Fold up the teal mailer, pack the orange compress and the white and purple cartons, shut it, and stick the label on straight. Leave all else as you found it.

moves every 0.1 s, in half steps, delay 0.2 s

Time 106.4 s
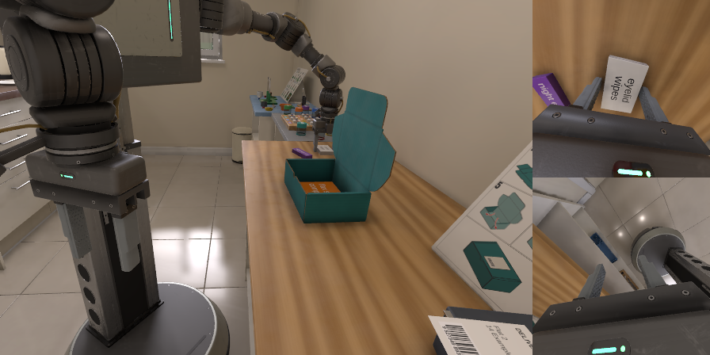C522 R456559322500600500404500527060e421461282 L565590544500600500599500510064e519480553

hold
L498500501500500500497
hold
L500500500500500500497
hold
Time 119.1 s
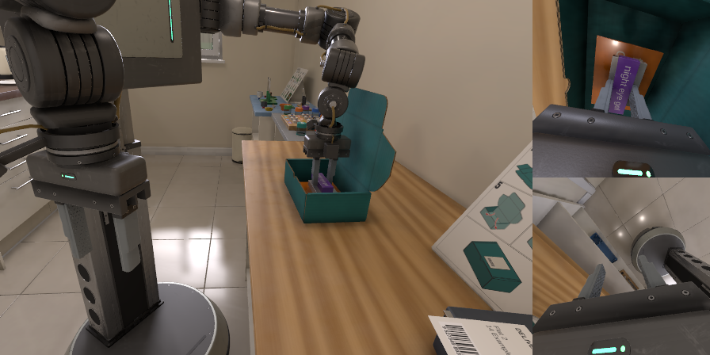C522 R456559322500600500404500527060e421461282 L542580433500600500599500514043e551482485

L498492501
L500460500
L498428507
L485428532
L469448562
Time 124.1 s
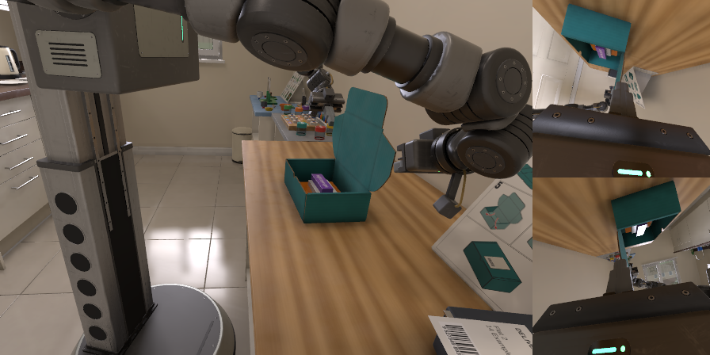C522 R569549388487550586401497486000e508488339 L556549484510550414599503513000e497482571

R503500503 L501502502
hold
R501500502
hold
hold
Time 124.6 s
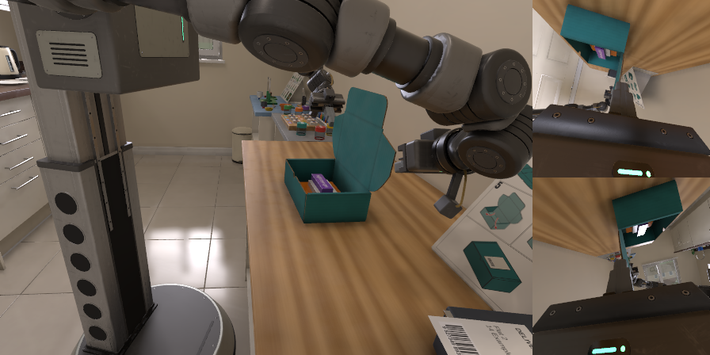C522 R570549388487550586401497486000e508489340 L556549484510550414599503513000e497483571

R496498511 L498498489500498500500
R492498521 L496496477e505496496
R492498521 L496498477e512494492
R495498515 L500500484e506498495
R494500508 L496500490
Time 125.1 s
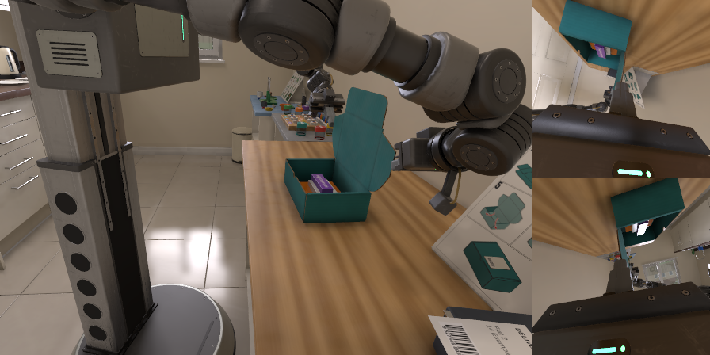C522 R569549391487550586401497486000e508488339 L556549481511550414599503514000e498482571

R488500508 L491498489
R481498509 L484498488
R479498510 L481496487
R477498510 L480496486
R472498511 L477496483
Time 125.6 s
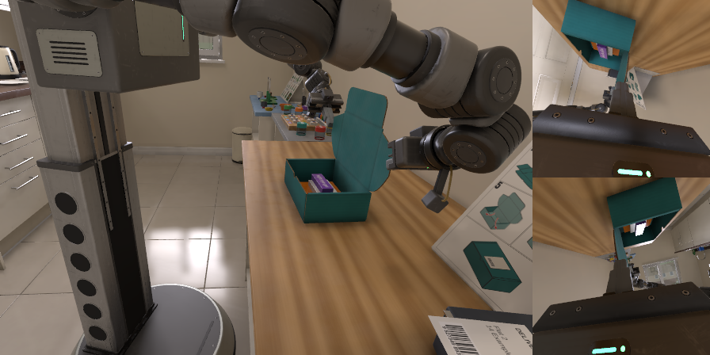C522 R566549391487550585401497487000e507486333 L553549480511551415599503514000e497482571

R468496515 L472498477
R463496519 L469496474
R464498523 L471496470
R467498523 L474498470
R470500526 L477498467
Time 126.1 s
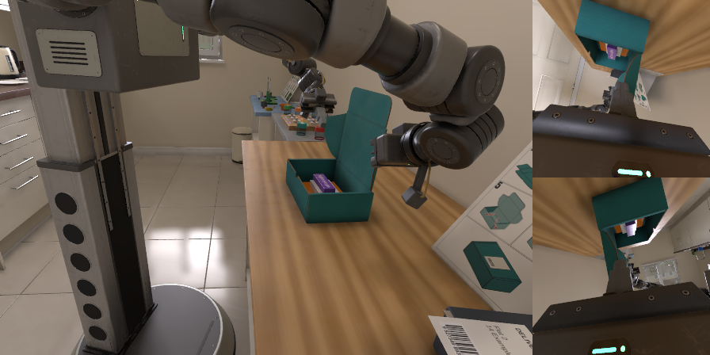C522 R559548394487550585401497487000e503486325 L547548476511551414599503514000e496482572

R472500529 L483498465
R478500530 L488498465
R484500530 L493498464
R489500530 L497500466
R491500529 L499500469e521502484
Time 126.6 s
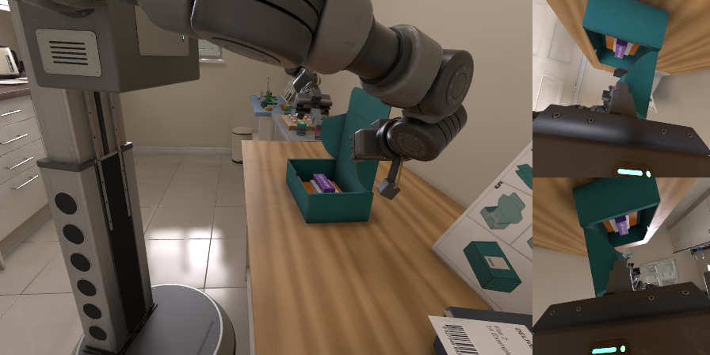C522 R552548401487550586401497486000e500488320 L542548467511550414599503514000e497484571

R494500527 L502500475e519500486
R497500524 L503498479e517502486
L504498486e509502492
R500498500 L500500500
R502500477 L497500524
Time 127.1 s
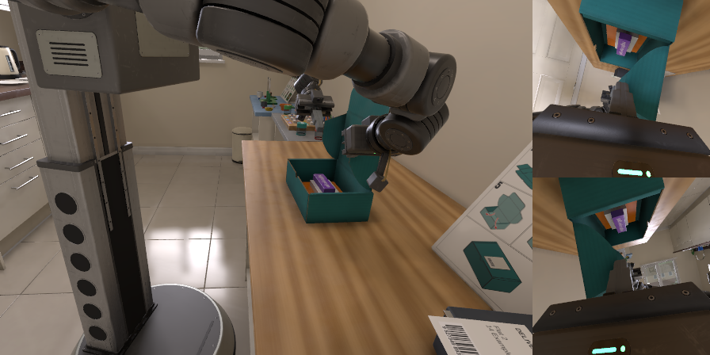C522 R550548408487550586401497486000e501490322 L542548460510550414599503514000e502485567

R509500455 L495500546
R518500442 L502500560
R528500441500500500524 L511502565500500500524
R536502453 L522502555
R540500470500500500540 L531502542498500501540
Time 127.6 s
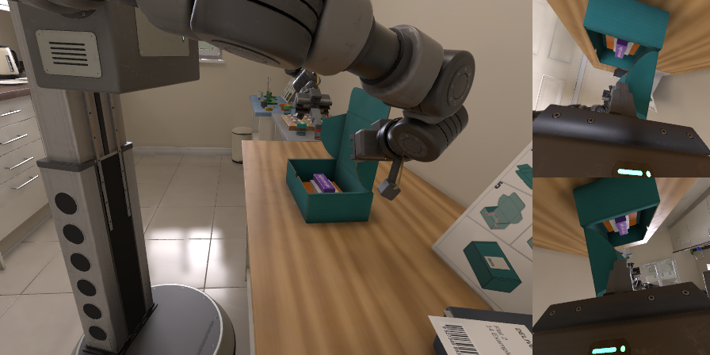C522 R553548398487550586401497486000e500488320 L542548470511550414599503514000e497484571

R551502485500500500540 L545502527500500500529
R554502498500500500527 L553502515
R537502502 L538500507500500500500e522492486
R513500502 Le510494494
hold
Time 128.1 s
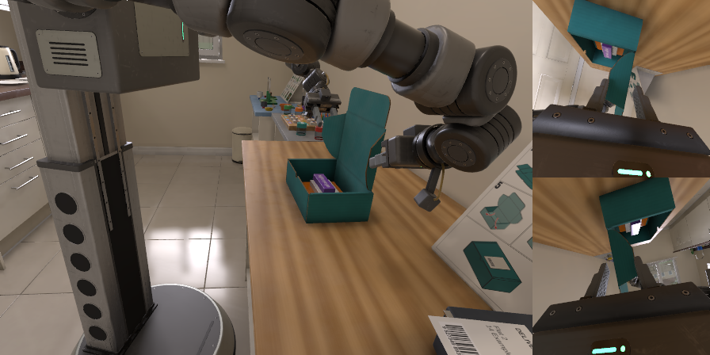C522 R566549393486550586401497486044e507487334 L553549479510550414599503514044e498482571

hold
hold
hold
R502502517 L505502482
R501500534 L508500464
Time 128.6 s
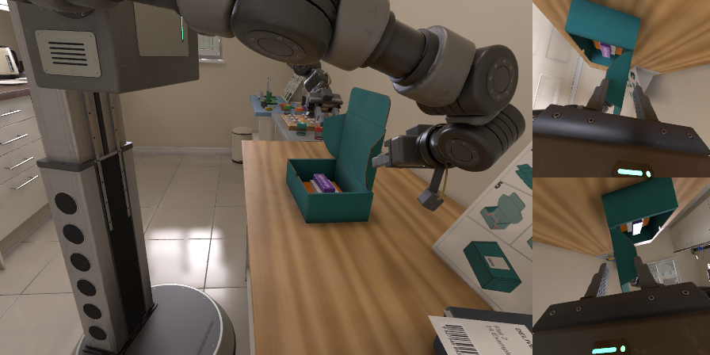C522 R565548393487550586401497486044e507487335 L553548478511550414599503514044e498482571

R497500542 L507498454
R494500545 L507500454
R494500545 L506500455
R494500542 L506500458
R494500542 L506500458
